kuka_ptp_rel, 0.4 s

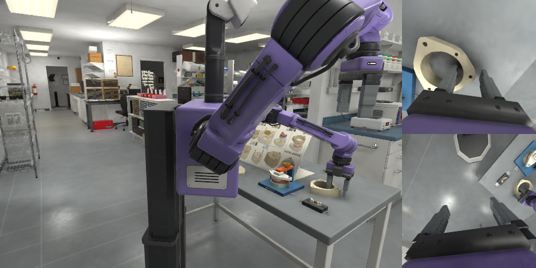R joints 150 35 66 98 96 122 -166, 405 -127 407, 0 0 -100, 0 100 0, 94. L joints 91 42 72 82 -61 -87 -62, 570 234 24, 0 0 -100, 79 -61 0, 52. Torso joints 776. Base. Camera 93 -745 471, -11 97 -22, 99 11 1

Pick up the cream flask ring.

L: GRIP(12.1)
